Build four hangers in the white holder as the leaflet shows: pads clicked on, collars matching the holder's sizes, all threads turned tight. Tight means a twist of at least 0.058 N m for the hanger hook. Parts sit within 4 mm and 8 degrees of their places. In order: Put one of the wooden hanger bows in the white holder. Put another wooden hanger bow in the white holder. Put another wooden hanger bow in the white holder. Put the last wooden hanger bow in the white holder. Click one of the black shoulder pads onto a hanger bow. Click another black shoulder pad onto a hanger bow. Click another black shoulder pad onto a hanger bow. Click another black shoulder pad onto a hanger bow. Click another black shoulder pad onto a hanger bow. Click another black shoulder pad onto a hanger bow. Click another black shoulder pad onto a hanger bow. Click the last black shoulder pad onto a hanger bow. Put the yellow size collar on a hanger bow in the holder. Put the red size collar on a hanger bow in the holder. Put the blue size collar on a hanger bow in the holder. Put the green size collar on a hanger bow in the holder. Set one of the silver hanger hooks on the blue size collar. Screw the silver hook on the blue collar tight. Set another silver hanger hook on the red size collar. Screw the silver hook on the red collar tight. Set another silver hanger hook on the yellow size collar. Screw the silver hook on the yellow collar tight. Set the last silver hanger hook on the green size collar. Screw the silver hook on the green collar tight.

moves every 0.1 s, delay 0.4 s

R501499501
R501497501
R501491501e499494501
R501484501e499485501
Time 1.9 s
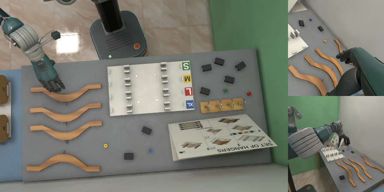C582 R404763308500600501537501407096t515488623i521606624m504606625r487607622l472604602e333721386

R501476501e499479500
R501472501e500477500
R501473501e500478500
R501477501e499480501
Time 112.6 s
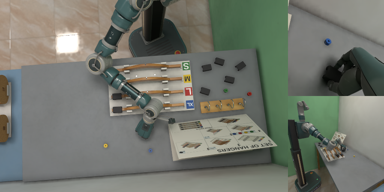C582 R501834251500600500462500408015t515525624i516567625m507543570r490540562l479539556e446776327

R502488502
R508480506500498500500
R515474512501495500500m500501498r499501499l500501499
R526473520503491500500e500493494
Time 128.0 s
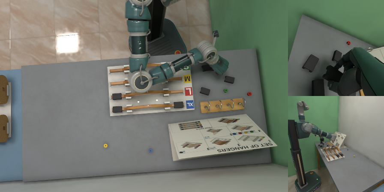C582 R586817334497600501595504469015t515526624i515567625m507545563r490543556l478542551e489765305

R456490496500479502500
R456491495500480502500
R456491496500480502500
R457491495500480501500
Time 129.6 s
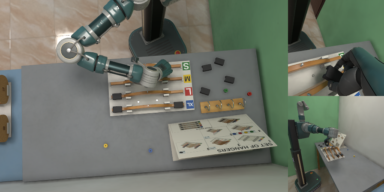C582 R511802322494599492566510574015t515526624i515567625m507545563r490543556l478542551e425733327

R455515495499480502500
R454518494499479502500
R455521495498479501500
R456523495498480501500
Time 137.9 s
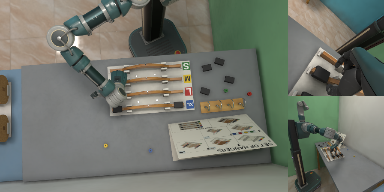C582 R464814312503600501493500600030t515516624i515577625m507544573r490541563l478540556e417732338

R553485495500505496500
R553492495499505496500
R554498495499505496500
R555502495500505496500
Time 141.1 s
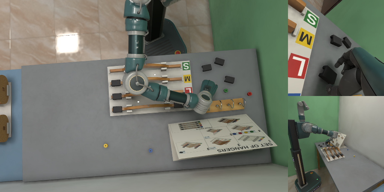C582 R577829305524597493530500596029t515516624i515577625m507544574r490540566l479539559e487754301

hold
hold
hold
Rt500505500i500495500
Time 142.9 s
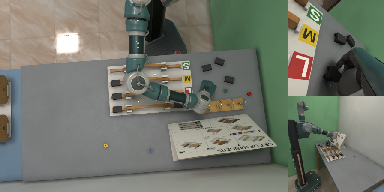C582 R577834305524597492530500595015t515525624i515566625m507544570r490540562l479539555e488757302

R497487501500499500500e496490497
R491481502499497500500m500500497r500501498
R479479502498494501500
R467479501496490501500m500501498l500501499
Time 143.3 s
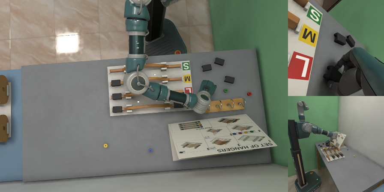C582 R577833305524597492530500595015t515525624i515566625m507544566r490541559l479540553e488757302

R457483501495487501500
R452485501494486501500r499501499l500501499e465483503
R451487501494485501500e465483505
R452489501494485501500e466485507
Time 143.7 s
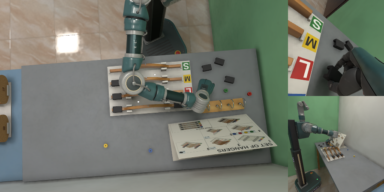C582 R571826305524597492524502597015t515525624i515566625m507544563r490541557l478540552e483752300

R458494502496487501500
R468500501497491501500
R481505501498494501500
R492507501
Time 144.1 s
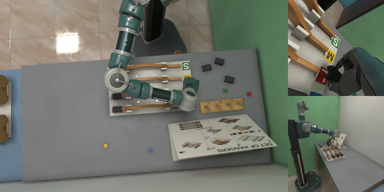C582 R551820304526596488504511599016t515525624i515566625m507545562r490542556l478542551e468745302

R498505501
hold
hold
hold
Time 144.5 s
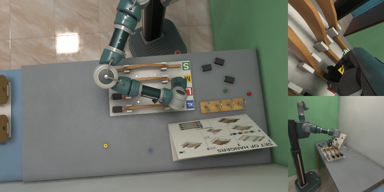C582 R539820304526596488492515599016t515525624i515566625m507545562r490542556l478542551e458743305

R501501501
R501502501
R501504501499499501500
R501505501
R501506501500499501500
R500506501
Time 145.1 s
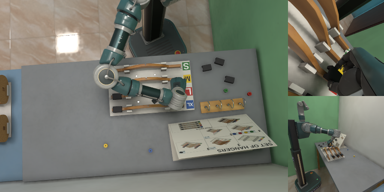C582 R539821304526596488492515599016t515525624i515566625m507545562r490542556l478542551e458744305

R500504500
R501502499
R501500498501500500500
R501500497503500500500
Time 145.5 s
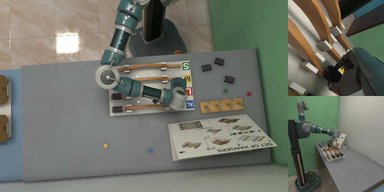C582 R539823304525596488490515598016t515525624i515566625m507545562r490542556l478542551e460745304

R501501498506500500500
R501502499509500500500
R500503500509500501500
R500502501508500501500
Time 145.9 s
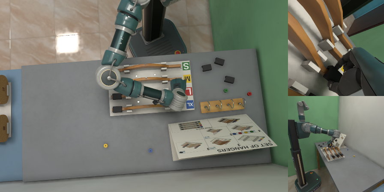C582 R539825303525596488490514598016t515525624i515566625m507545562r490542556l478542551e460745304

hold
hold
hold
R501502501t502530489i505470488m500500501r500501501l501500501
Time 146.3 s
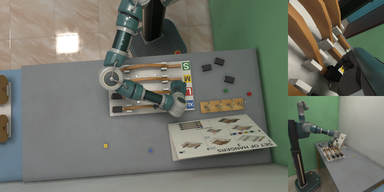C582 R539826302524597499490503599016t516526624i515567625m507545562r490542556l478542551e463748304

R502503501t504542481i508460479
R500503502t504542480i507459478r500501500
R498501502t505542480i507458478e499498500
R498502502l500500499e501498499
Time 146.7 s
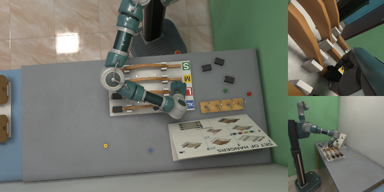C582 R539826303524597503490500599016t516526624i515567625m507545562r490542556l478542551e464748304

R500503501
R501507501
R501510501
R500510502
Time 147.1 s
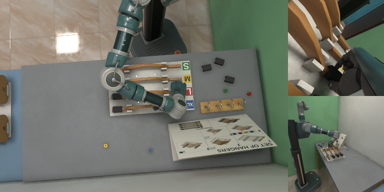C582 R539827303524597503490500600014t515527624i515567625m507545563r490543557l478542552e464748304

R500509502
R500505502
R500500502500499501500
R500496502500496500500
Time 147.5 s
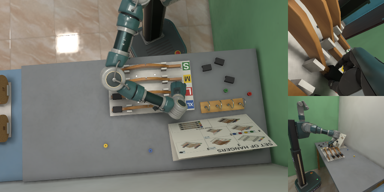C582 R539828303524597503490500600014t514527623i515567625m507545563r490543556l478542551e464748303

R500493502500494500500
R500493502500502500500
R501495503499511500500
R500498503500507500500
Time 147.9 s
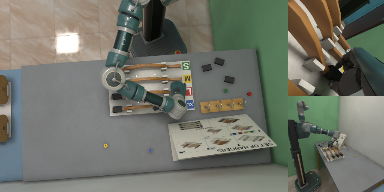C582 R539827303524597503490499599014t514528623i515567625m507545563r490543556l478542551e465748303

R500498502500498500500
R501499502500495500500
hold
hold
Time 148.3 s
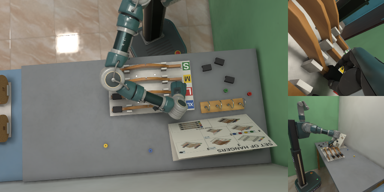C582 R539826303524597502493500600014t515527624i515567625m507545563r490543556l478542551e463748304

R500503502t503532487i506466485
R500506502t501512497i502488497
Rt500499500i500501500
Rt500499500i499502500
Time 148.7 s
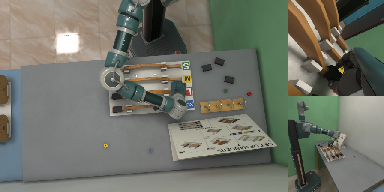C582 R539825303524597503490500600014t515527624i515567625m507545563r490543556l478542551e463748304

R501500501t500499500i500502500
R501499501t500499500i500502500
R501495501t500494500i500506500m500499502r500499501l500499501
R501490501t500490500i500509500m500499505r500500503e501494498
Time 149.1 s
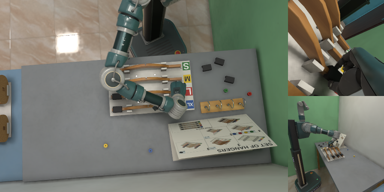C582 R539827303524597503490500600016t515525624i515568625m507545563r490543556l478542551e464749304

R502482502t500492500i500506500m500498507r500498506l501498505e499490498
R506476503500501501500t500497500m499499507r500499504l501499504e501488497
R518477505500502502500m499500506r500497504l501498504
R532483507500504503500r500498504l501498503
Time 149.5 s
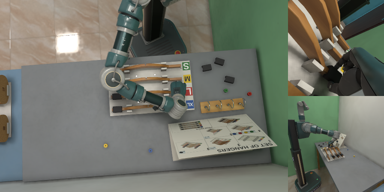C582 R539826303524597503490500600021t515522624i515571625m507545564r490543556l478542551e464749304

R545491509500505504500l501499503
R553497511499507505500m500500501
R557500512499507506500r500501501e552502492
R558500512500507506500r500501501l500501501e556501495
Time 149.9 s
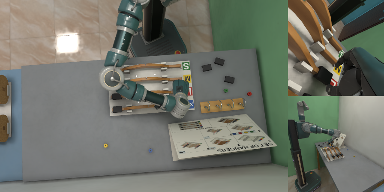C582 R542818304523597502492500600030t515516624i515577625m506543572r490541562l479539555e465744302

R557500511500507505500e556502499
R557501512500507505500e555504504
R557500512500507505500l500500501e557504508
R557500512500507505500e559503512
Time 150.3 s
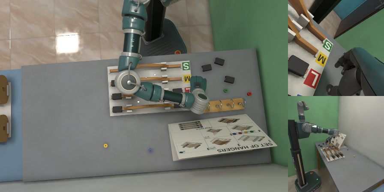C582 R562816308516599500500500600030t515516624i515577625m506544574r490540565l479538558e483745299

R555502511500507505500e557504517
R551504510500507504500e555506521
R540509509500506503500e545507521
R527513507500504502500e535510519
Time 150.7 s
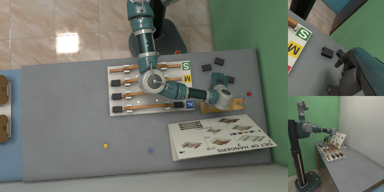C582 R586817312507600500510500599030t515516624i515577625m506544574r490540566l479539559e507746300

R513514504e519511513
R504511501e509511508
R500506500e503508504
hold
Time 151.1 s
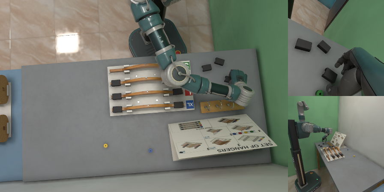C582 R606819316501600500520500598030t515516624i515577625m506544574r490540566l479539560e529748309

hold
hold
R500503504
R500508507500501500500
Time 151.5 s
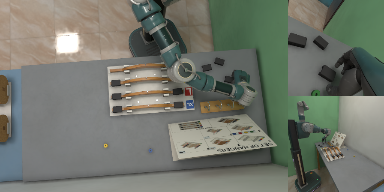C582 R610824317500600500521500598030t515516624i515577625m506544574r490540566l479539560e533752313

R501514510e500515506
R501516510500501500500
R501517507500501500500
R500514503
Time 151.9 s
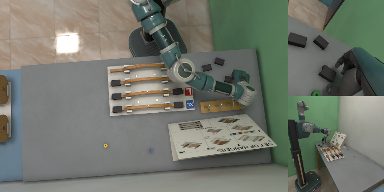C582 R610824318500600500521500598030t515516624i515577625m506544574r490540566l479539560e533752313

R500511502
R500508501
hold
hold
